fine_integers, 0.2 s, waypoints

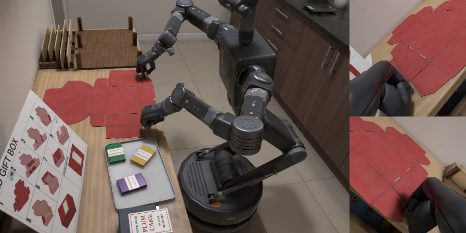R 463 -173 15, 10 9 -99, 96 24 12, 0, tips 21 44 80, 17 46 124, 6 44 74, -10 40 66, -22 39 60. L 464 194 13, 10 -9 -99, -96 26 -12, 0, tips 21 -44 80, 17 -48 124, 6 -44 74, -10 -40 66, -23 -39 60. Base. Camera 558 1152 853, -16 -76 -63, -99 14 7
46309,-17327,1499,19037,24559,2133,0,2096,4432,8023,1750,4603,12392,635,4401,7421,-989,4002,6640,-2250,3863,5972,46367,19405,1254,-18884,24765,-2061,0,2079,-4425,8046,1735,-4763,12449,581,-4356,7434,-994,-3990,6628,-2250,-3863,5972,0,0,0

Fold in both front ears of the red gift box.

46063,-17283,744,19099,24643,1935,0,2094,4447,8029,1748,4811,12493,637,4400,7412,-982,3975,6609,-2245,3865,6027,46310,18889,1095,-18911,24805,-1965,0,2149,-4407,8019,1652,-4767,12452,580,-4355,7424,-996,-3990,6619,-2245,-3865,6027,-5,5,-1
